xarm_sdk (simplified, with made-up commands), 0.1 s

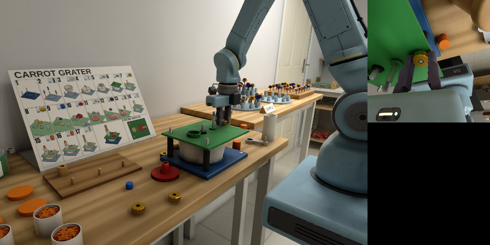R 422 0 108, 0 1 -100, -17 -98 -1, 25. Camera -3 691 328, 64 -72 -28, -75 -67 2
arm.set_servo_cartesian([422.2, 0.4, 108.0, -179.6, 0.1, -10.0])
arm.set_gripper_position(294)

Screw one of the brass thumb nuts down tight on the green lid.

arm.set_servo_cartesian([420.4, 1.8, 108.0, -179.6, -0.4, -21.5])
arm.set_gripper_position(204)
